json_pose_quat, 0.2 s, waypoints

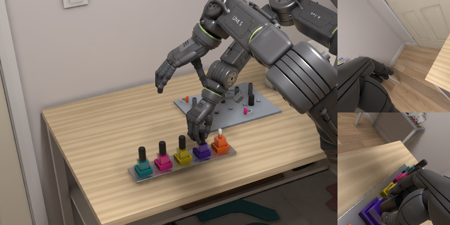R 497 -87 69, 0 0 -100, 52 85 0, 15, tips 13 24 104, 20 53 105, 5 50 105, -8 34 55, -18 33 50. L 433 217 412, 0 0 -100, -93 -38 0, 81, tips 13 10 103, 18 -89 104, 3 -90 105, -11 -90 102, -24 -88 86. Base. Camera 34 1256 993, 33 -80 -51, -93 -36 -4
{"right": {"position": [0.497, -0.087, 0.069], "rotation": [0.001, -0.269, -0.963, -0.002], "gripper": 0.015, "thumb": [0.013, 0.024, 0.104], "index": [0.020, 0.053, 0.105], "middle": [0.005, 0.050, 0.105], "ring": [-0.008, 0.034, 0.055], "little": [-0.018, 0.033, 0.050]}, "left": {"position": [0.433, 0.217, 0.412], "rotation": [0.000, -0.831, 0.557, 0.001], "gripper": 0.081, "thumb": [0.013, 0.010, 0.103], "index": [0.018, -0.089, 0.104], "middle": [0.003, -0.090, 0.105], "ring": [-0.011, -0.090, 0.102], "little": [-0.024, -0.088, 0.086]}, "base": [0.000, 0.000, 0.000]}

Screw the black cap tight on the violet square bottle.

{"right": {"position": [0.496, -0.088, 0.067], "rotation": [0.001, -0.319, -0.948, -0.002], "gripper": 0.000, "thumb": [0.014, 0.036, 0.101], "index": [0.019, 0.046, 0.103], "middle": [0.005, 0.044, 0.103], "ring": [-0.008, 0.034, 0.052], "little": [-0.017, 0.033, 0.048]}}
